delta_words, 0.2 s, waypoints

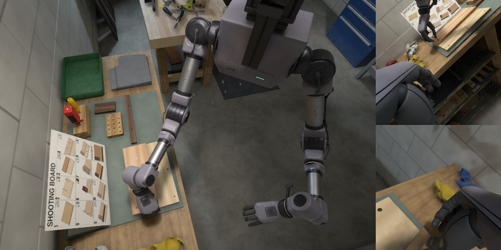R -132 1027 152, 0 100 1, 49 0 -87, 15, tips 15 32 124, 22 62 125, 5 62 125, -11 41 62, -27 38 57. L 319 947 121, 0 100 0, 100 0 8, 88, tips 15 5 124, 25 -98 126, 5 -98 125, -15 -99 122, -38 -94 107. Base. Camera 1109, 2 87 49, 100 -2 0

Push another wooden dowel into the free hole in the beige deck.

R down 7 tipaway 0 open 1t500500500i500500500m500500500r500499504l500500502 L away 1 tipaway 0 open 1t501499500i500501500m500500500r500500500l499497499 B500500500
